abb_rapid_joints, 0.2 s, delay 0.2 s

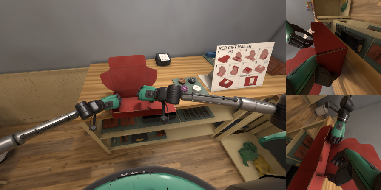R joints 55 56 -80 121 27 -40 -1, 460 -90 91, 57 -14 -81, 30 95 5, 33, tips 15 23 124, 21 71 125, 3 70 125, -13 69 122, -28 72 109. L joints 44 51 -75 102 30 -18 -39, 517 99 29, 80 2 -60, 2 100 6, 3, tips 15 -38 123, 21 -56 123, 4 -56 125, -13 -55 122, -28 -57 109. Torso joints 370. Base. Head -9 47. Camera 87 -12 546, 66 -10 -75, -15 -99 0
T_ROB_R: MoveAbsJ [54.5,56.4,-79.6,121.2,26.9,-40.5,-0.8], vmax, fine, tool0;
T_ROB_R: g_MoveTo 32.5;
T_ROB_R: Set_thumb [15.0,22.6,124.0];
T_ROB_R: Set_index [20.8,70.5,125.3];
T_ROB_R: Set_middle [3.3,69.7,125.0];
T_ROB_R: Set_ring [-12.6,68.9,121.7];
T_ROB_R: Set_little [-27.6,72.5,109.2];
T_ROB_L: MoveAbsJ [43.6,50.7,-74.5,102.0,30.5,-17.5,-39.5], vmax, fine, tool0;
T_ROB_L: g_MoveTo 3.3;
T_ROB_L: Set_thumb [14.8,-37.7,123.2];
T_ROB_L: Set_index [20.7,-56.4,123.0];
T_ROB_L: Set_middle [3.6,-55.7,125.0];
T_ROB_L: Set_ring [-12.7,-54.8,121.9];
T_ROB_L: Set_little [-27.9,-57.1,109.5];
Set_torso [370.2];
Set_base [0.0,0.0,0.0];
Set_head [-8.6,47.0];

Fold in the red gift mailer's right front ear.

T_ROB_R: MoveAbsJ [44.2,61.3,-71.5,126.6,13.7,-41.0,20.6], vmax, fine, tool0;
T_ROB_R: g_MoveTo 58.0;
T_ROB_R: Set_thumb [14.9,9.9,124.0];
T_ROB_R: Set_index [20.9,83.7,125.3];
T_ROB_R: Set_middle [4.2,83.1,125.0];
T_ROB_R: Set_ring [-12.4,83.8,121.6];
T_ROB_R: Set_little [-27.8,85.8,109.2];
T_ROB_L: MoveAbsJ [40.2,49.7,-72.1,100.4,25.9,-15.2,-38.8], vmax, fine, tool0;
T_ROB_L: g_MoveTo 0.0;
T_ROB_L: Set_thumb [20.6,-75.2,101.3];
T_ROB_L: Set_index [20.0,-42.3,116.8];
T_ROB_L: Set_middle [4.7,-43.6,118.9];
T_ROB_L: Set_ring [-11.9,-49.0,119.6];
T_ROB_L: Set_little [-27.8,-57.4,109.4];
